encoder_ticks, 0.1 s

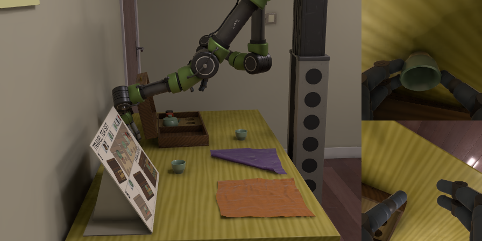R joints 46 -8 115 45 -101 108, 367 -390 136, 2 8 -100, -78 -62 -7, 39, tips 0 -29 145, 12 28 146, -12 28 146. L joints 1 29 46 53 -68 115, 614 108 34, -21 -30 -93, 60 -79 12, 42, tips 0 30 145, 12 -30 147, -12 -29 147. Torso joints 727. Base. Camera 236 1889 619, 9 -96 -27, -100 -9 -3
2569,1956,3353,2558,904,3272,39,0,-29,145,12,28,146,-12,28,146,2059,2379,2571,2650,1271,3351,42,0,30,145,12,-30,147,-12,-29,147,727,0,0,2048

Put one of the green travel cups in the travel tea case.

2569,1956,3353,2559,904,3272,39,0,-29,145,12,28,147,-12,28,146,2070,2372,2622,2637,1236,3381,28,0,18,143,12,-19,144,-12,-19,144,727,0,0,2048
